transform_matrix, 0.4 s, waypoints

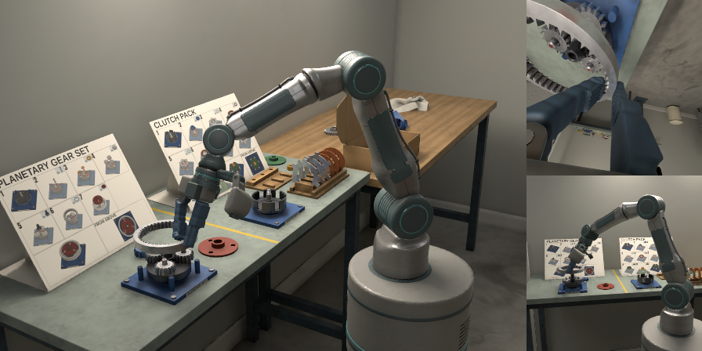R 396 484 135, 7 50 -86, -99 13 0, 16. Base. Camera -450 1593 838, 46 -81 -36, -87 -49 -2
matrix: -0.112 -0.991 0.071 0.396 -0.853 0.132 0.505 0.484 -0.509 -0.004 -0.860 0.135; gripper: 0.016
base: 0.000 0.000 0.000

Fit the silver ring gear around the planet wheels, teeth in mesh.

matrix: -0.092 -0.992 0.091 0.397 -0.860 0.125 0.495 0.479 -0.503 -0.033 -0.864 0.110; gripper: 0.000
